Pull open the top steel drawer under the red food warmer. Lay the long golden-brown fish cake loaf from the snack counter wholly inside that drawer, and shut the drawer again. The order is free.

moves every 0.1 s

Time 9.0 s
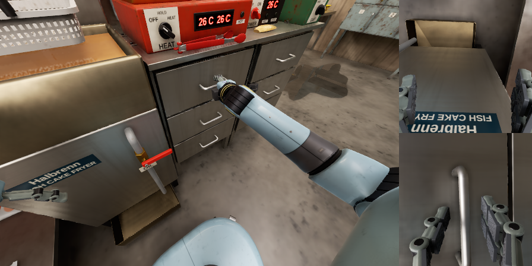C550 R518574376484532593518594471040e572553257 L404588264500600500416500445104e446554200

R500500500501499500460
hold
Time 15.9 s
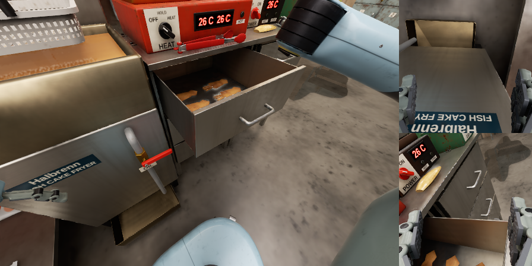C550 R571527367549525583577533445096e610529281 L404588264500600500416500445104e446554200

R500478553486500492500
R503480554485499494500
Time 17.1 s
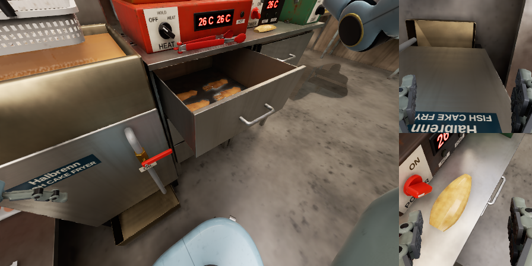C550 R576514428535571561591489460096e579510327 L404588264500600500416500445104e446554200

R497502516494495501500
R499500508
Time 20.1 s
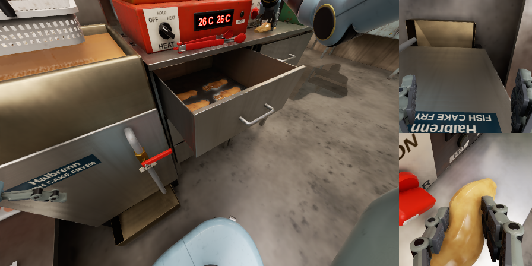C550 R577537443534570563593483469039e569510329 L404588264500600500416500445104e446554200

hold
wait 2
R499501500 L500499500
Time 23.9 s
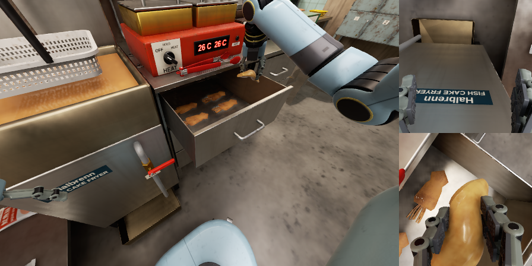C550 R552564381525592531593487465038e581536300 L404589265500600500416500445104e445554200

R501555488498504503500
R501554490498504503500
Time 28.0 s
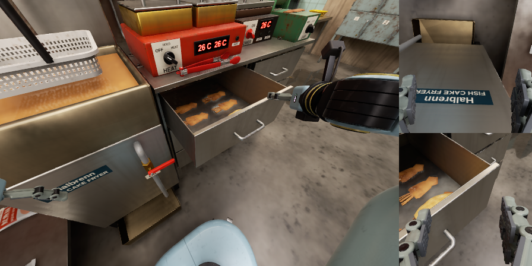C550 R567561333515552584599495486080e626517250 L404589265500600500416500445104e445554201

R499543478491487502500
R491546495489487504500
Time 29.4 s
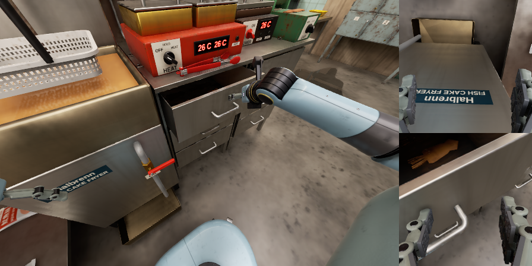C550 R541581366496565576600500506080e599543262 L404589265500600500416500445104e445554201

R474499540
R477499534
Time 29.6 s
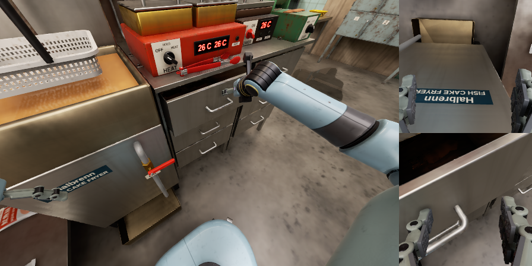C550 R537581372496565576600500506080e590547267 L404589265500600500416500445104e445554201

R481499527
R486499520
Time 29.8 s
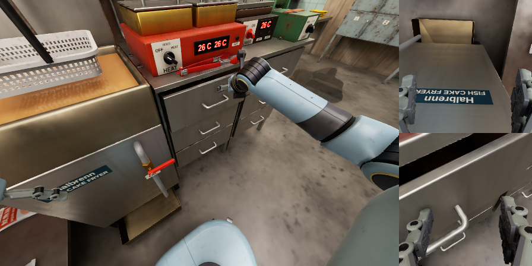C550 R532581379496565576600500505080e583548271 L404589265500600500416500445104e445554200

R490499515
R493499511
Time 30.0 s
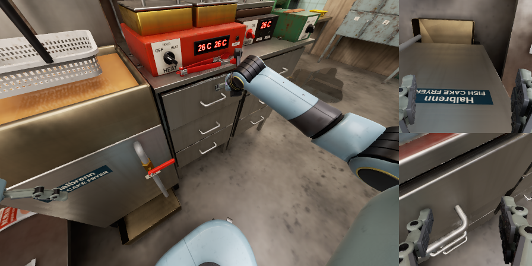C550 R530581382496565576600500506080e580549274 L404589265500600500416500445104e445554200

R494499508
R495499507
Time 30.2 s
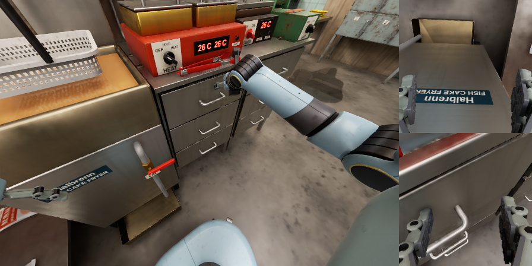C550 R529581383496565576600500506079e578549275 L404589265500600500416500445104e445554200

R496499507
hold
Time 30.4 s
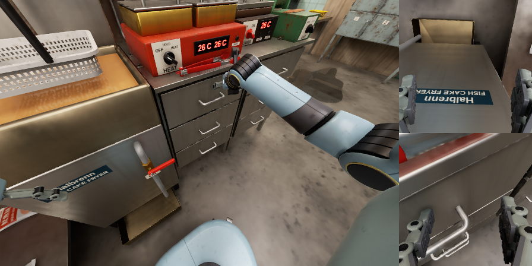C549 R528581384495565576600500506079e577549276 L404589265500600500416500445104e445554201

R499499504
hold
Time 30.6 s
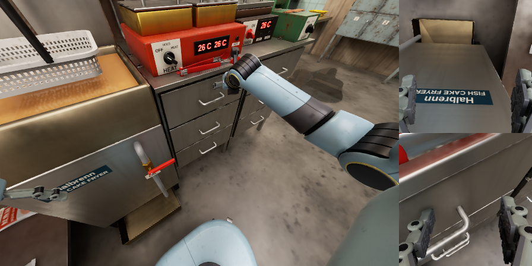C550 R528581384495565576600500506079e577549276 L404589265500600500416500445104e445554201

L500500500
R500499503
R504499498
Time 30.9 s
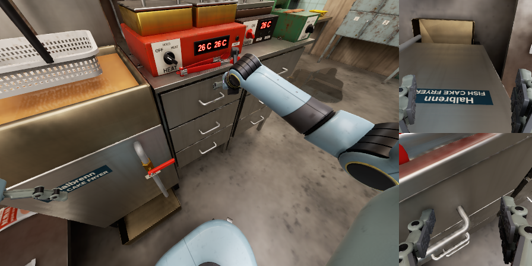C550 R528581384495565576600500507079e577549276 L404589265500600500416500445104e445554201

R510497488
R518495474
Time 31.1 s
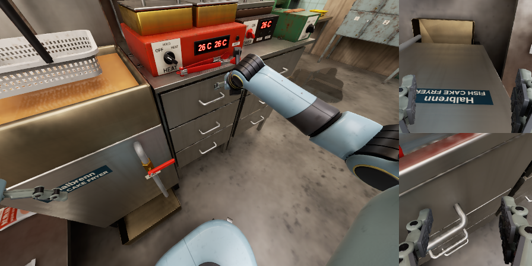C550 R531580381495565576600500506080e579549274 L404589265500600500416500445104e445554200

R525494461
R527492458
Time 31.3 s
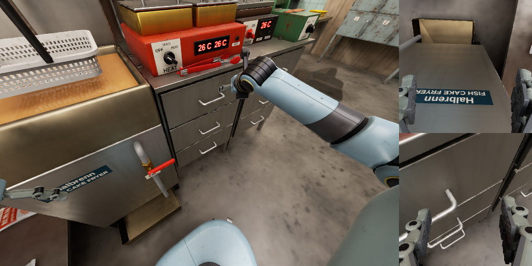C550 R536578373495564576600501506080e587547270 L404589265500600500416500445104e445554200

R525490462
R517491473
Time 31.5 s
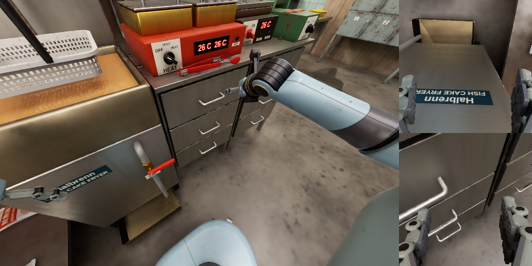C550 R540576365495564576600501505080e596544265 L404589265500600500416500445104e445554200

R508495487
R503499496
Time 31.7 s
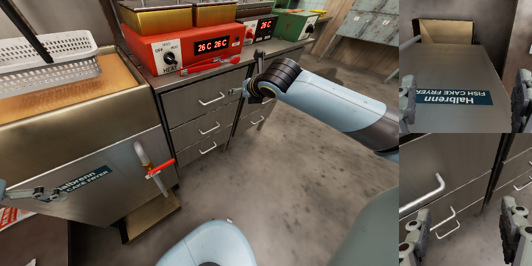C550 R541575364495564576600501505080e600542264 L404589265500600500416500445104e445554200

hold
hold
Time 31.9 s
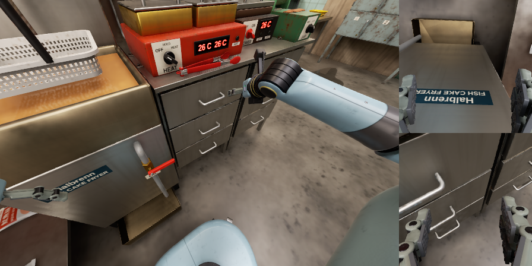C550 R542576363496565576600500505080e600541264 L404589265500600500416500445104e445554200

R500500500
hold
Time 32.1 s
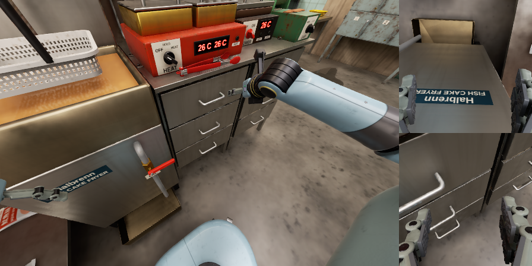C550 R542576363496565576600500505080e600542264 L404589265500600500416500445104e445554200

hold
hold
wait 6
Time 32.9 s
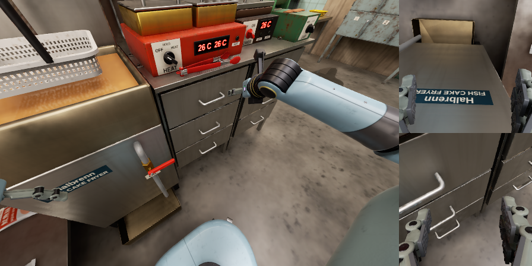C550 R542576363496565576600500505080e600542264 L404589265500600500416500445104e445554200

hold
hold
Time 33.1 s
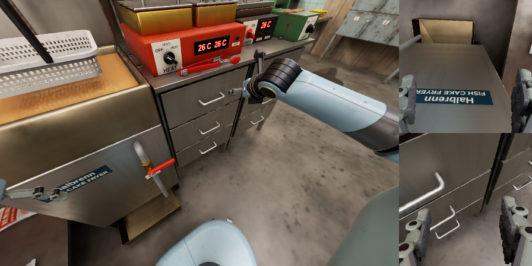C550 R542576363496565576600500505080e600542264 L404589265500600500416500445104e445554200

hold
hold
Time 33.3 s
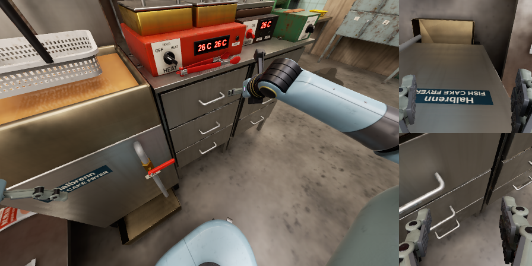C550 R542576363496565576600500505080e600542264 L404589265500600500416500445104e445554200

done
